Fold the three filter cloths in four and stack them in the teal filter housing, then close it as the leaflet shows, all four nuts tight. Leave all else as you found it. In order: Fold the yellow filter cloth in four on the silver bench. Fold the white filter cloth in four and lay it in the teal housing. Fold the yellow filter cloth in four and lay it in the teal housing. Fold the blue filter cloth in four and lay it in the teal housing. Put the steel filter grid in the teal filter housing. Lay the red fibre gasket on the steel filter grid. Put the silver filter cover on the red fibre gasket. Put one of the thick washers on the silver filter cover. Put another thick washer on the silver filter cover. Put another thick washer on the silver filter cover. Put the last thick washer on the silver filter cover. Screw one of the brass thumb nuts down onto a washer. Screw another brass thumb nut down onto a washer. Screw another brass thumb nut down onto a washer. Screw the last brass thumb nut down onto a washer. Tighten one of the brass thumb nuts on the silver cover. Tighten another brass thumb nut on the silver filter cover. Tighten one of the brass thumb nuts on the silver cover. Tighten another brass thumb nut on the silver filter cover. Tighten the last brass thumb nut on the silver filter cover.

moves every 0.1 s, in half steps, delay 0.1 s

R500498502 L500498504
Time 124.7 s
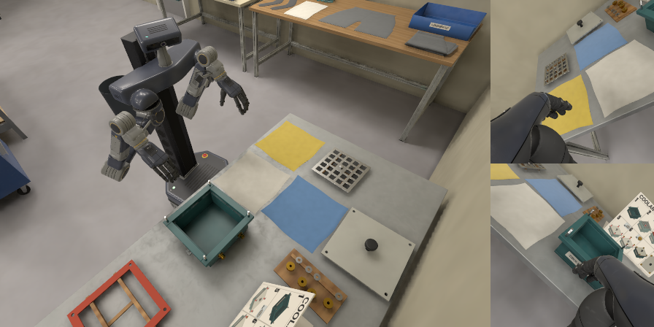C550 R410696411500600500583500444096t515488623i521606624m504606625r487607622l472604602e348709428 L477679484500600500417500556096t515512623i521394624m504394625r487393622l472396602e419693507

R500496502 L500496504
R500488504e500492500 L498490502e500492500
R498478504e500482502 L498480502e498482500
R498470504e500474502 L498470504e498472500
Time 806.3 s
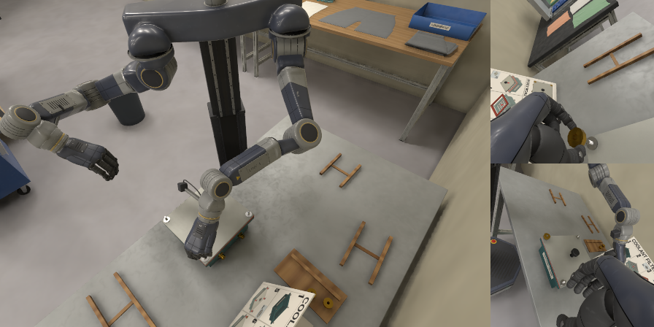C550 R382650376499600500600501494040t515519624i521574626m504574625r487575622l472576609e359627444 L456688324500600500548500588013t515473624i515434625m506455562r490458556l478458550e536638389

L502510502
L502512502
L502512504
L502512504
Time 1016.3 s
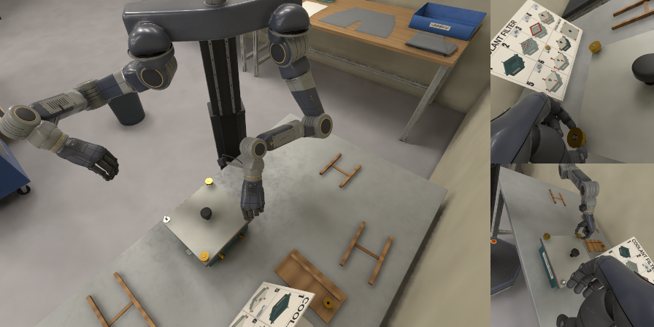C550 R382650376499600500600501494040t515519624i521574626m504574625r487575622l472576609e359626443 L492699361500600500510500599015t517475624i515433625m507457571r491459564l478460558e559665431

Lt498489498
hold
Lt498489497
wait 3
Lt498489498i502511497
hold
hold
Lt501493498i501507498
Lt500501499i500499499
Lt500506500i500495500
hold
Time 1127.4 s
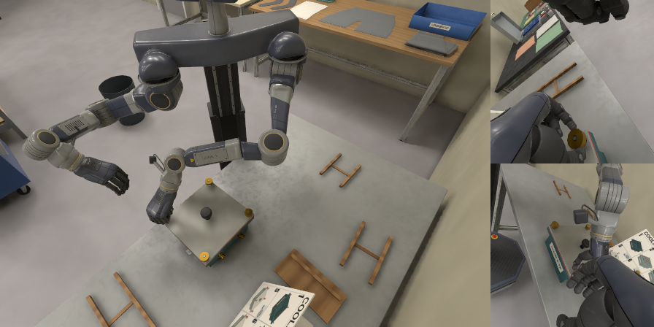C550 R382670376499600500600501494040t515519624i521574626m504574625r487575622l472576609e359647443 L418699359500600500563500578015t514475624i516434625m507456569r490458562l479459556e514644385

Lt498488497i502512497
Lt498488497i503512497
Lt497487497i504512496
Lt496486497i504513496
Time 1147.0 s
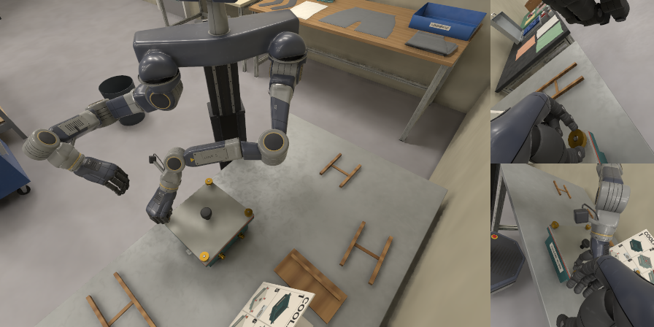C550 R382670376499600500600501494040t515519624i521574626m504574625r487575622l472576609e359647443 L418698359500600500562500578013t513473625i518436626m507455570r490460563l479461556e514644385

Lt494483497i503515496
Lt495483498i501514497
Lt497483498i500512497
Lt491495499i504500500
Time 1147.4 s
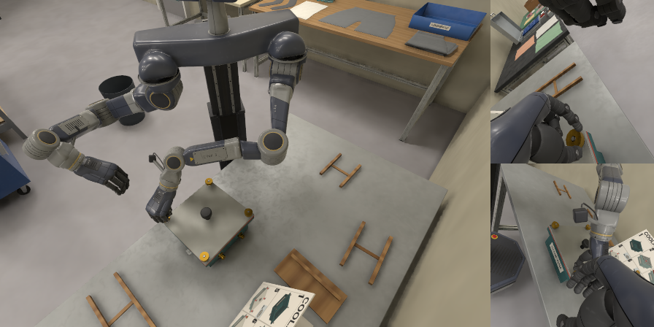C550 R382670376499600500600501494040t515519624i521574626m504574625r487575622l472576609e359647443 L417698360500600500563500578008t508471626i526442625m507455570r490460563l479461556e514644385

Lt489498498i505497500
Lt490499498i505495501
Lt498501499i500494500
Lt507507500i492492500
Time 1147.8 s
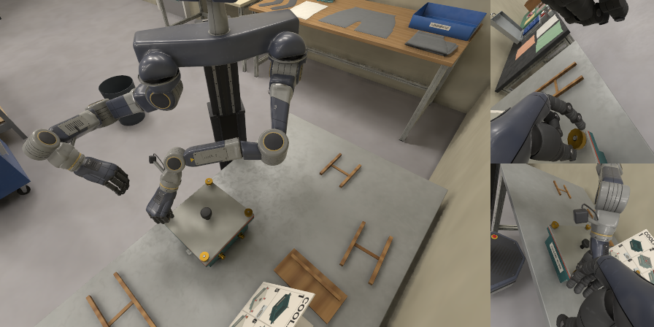C550 R382670375499600500600501494040t515519624i521574626m504574625r487575622l472576609e359647443 L418698359500600500562500578007t498469625i532440626m507455570r490460563l479461556e514644385

Lt514508500i486492500
L502496504t514506500i486494500
Lt510500499i492501499
Lt505492499i497509499
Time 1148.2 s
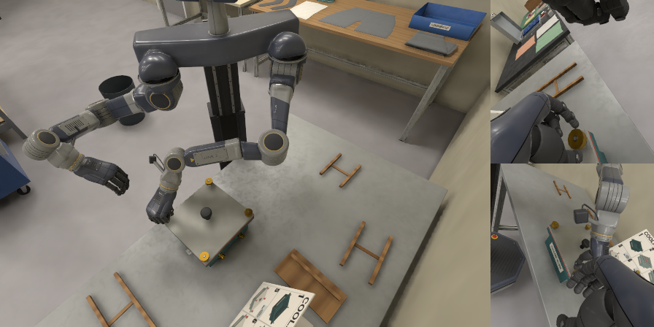C550 R382670376499600500600501494040t515519624i521574626m504574625r487575622l472576609e359647443 L418698359500600500563500578018t510476625i519431626m507455570r490460563l479461556e514644385

Lt502486498i500514498
Lt498487497i501513497
Li502512497
Lt498487497i503512497
hold
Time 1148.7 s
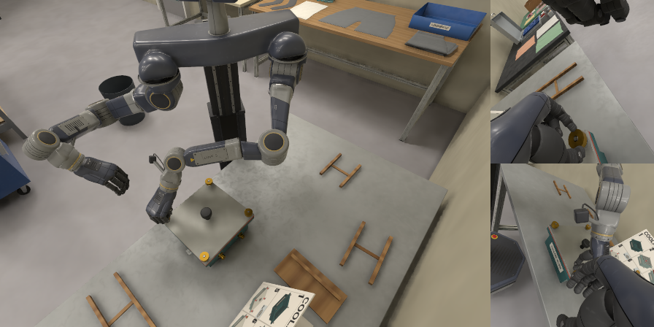C550 R382670376499600500600501494040t515519624i521574626m504574625r487575622l472576609e359647443 L418698359500600500563500578013t513473625i516436626m507455570r490460563l479461556e514643385

Lt497487497i503512496
Lt497486497i504513496
Lt496486497
Lt495485497i503513496
Li502514496
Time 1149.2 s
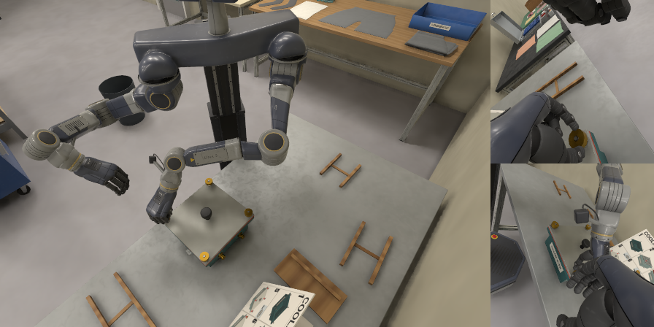C550 R382670376499600500600501494040t515519624i521574626m504574625r487575622l472576609e359647443 L418698359500600500562500578013t513473625i520436626m507455570r490460563l479461556e514643385

L500500504500502500500t492497500i503502500
Lt492500499i503499500
Lt493502499i503495500
Lt498502499i501496500
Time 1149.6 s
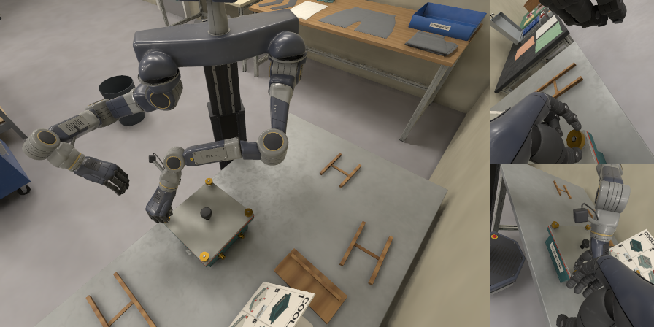C550 R382670376499600500600501494040t515519624i521574626m504574625r487575622l472576609e359647443 L417698360500600500563500578011t508473626i524438626m507455570r490460563l479461556e514643385

Lt503503500i497496500
Lt508503500i492496500
Lt510503500i491497500
Lt507500500i493500500
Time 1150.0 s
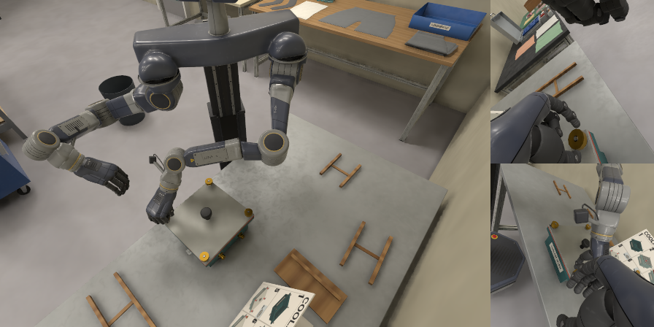C550 R382670375499600500600501494040t515519624i521574626m504574625r487575622l472576609e359647443 L418698359500600500563500578018t507476625i522432626m507455570r490460563l479461556e514644385

L502498502t504494499i497506499
Lt502487498i500513498
Lt502485497i502514497
Lt498487498i502513498
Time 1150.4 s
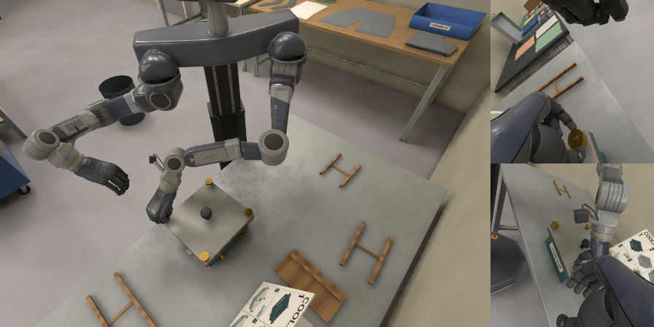C550 R382670376499600500600501494040t515519624i521574626m504574625r487575622l472576609e359647443 L418698359500600500563500578014t514474624i515435625m507455570r490460563l479461556e514644385

Li502512497
Li502512497
Lt498487497i503512496
hold
Lt497486497i503512496
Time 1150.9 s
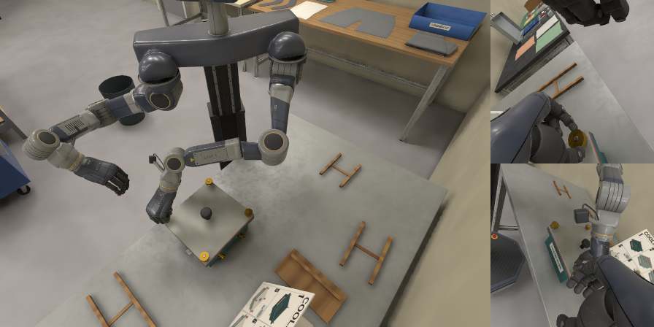C550 R382670376499600500600501494040t515519624i521574626m504574625r487575622l472576609e359647443 L418698359500600500563500578013t513473625i516436626m507455570r490460563l479461556e514643385

hold
Lt496486497i502513497
hold
Lt498490498i502509498
Lt496497499i503502499
Lt493503499i503497499
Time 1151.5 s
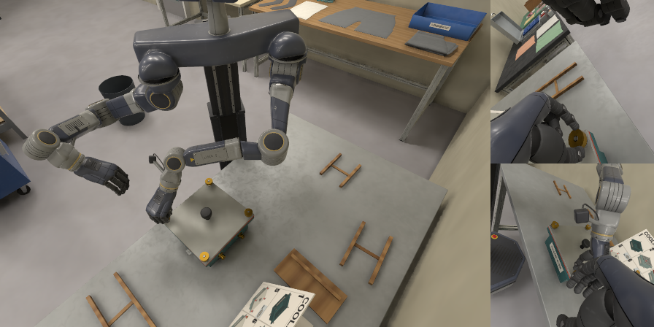C550 R382670376499600500600501494040t515519624i521574626m504574625r487575622l472576609e359647443 L418698359500600500563500578013t513473626i520435626m507455570r490460563l479461556e514643385

Lt494503499i501496499
Lt499503500i498496500
Lt504502500i495497500
Lt507502500i494499500
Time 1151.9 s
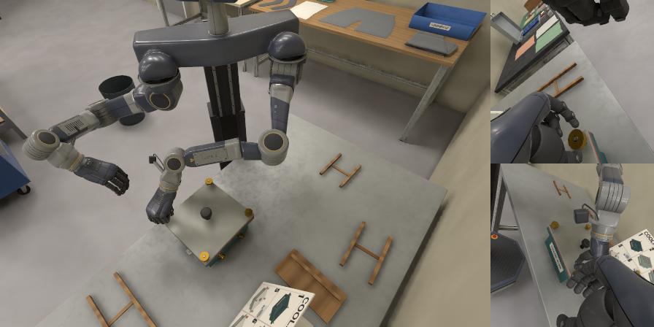C550 R382670375499600500600501494040t515519624i521574626m504574625r487575622l472576609e359647443 L418698359500600500563500578018t508476625i521431626m507455570r490460563l479461556e514644385

Lt499500500i501500500
Lt500499500i501500500m500500502r500500501l500500501
Lt502499500i498499500m500501504r500500502l500500502
Lt505500499m500501504r500500502
